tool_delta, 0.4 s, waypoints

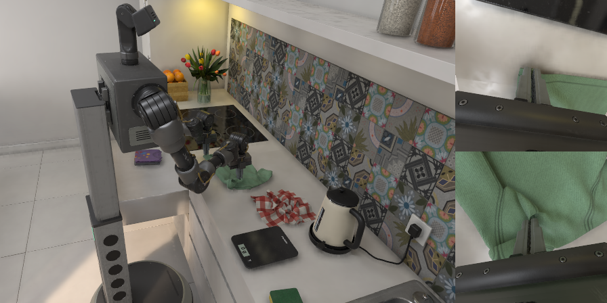R 113 935 1383, 9 99 5, 93 -11 34, 2. L -65 941 1616, 5 100 3, 94 -5 34, 4. Base. Camera 1323, 3 50 87, 100 -6 0

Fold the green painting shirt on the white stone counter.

R499504499499501500534 L500500500500500500502 B500500500
